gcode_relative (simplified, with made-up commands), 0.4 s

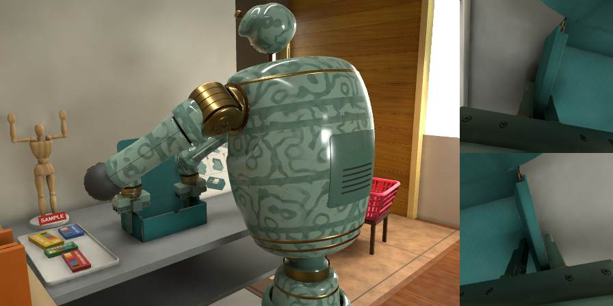R 498 44 747, 8 -10 -99, -2 -99 10, 28. L 500 279 744, 10 -1 -100, 0 -100 1, 9. Base. Camera -623 766 1209, 77 -62 -18, -63 -78 -2

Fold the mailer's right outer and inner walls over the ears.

T1 G91 G1 X0.3 Y-0.5 Z2.2 A0.1 B0.0 C0.2 S0.3
T2 G91 G1 X0.0 Y0.0 Z0.0 A0.0 B0.0 C0.0 S7.4
